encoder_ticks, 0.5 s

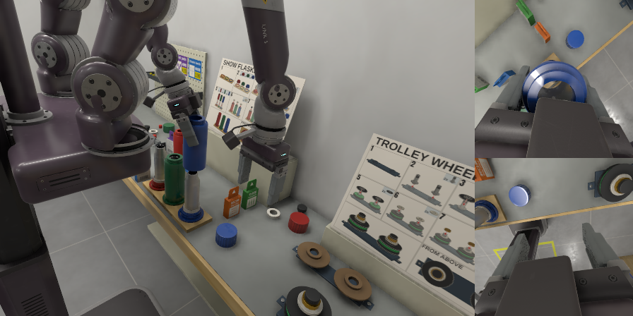R joints 38 22 9 130 2 19 -40, 292 -367 273, 0 2 -100, 0 -100 -2, 84. L joints -51 14 21 123 25 -2 -24, 301 -108 299, 26 -30 -92, -77 -64 -1, 72. Torso joints 855. Base. Camera -97 -679 598, 63 63 -46, 74 -67 10
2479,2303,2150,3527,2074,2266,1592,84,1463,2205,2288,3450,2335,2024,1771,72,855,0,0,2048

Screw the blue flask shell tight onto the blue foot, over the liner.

2548,2322,2144,3499,2056,2283,1541,84,1453,2192,2310,3433,2235,2031,1868,57,855,0,0,2048
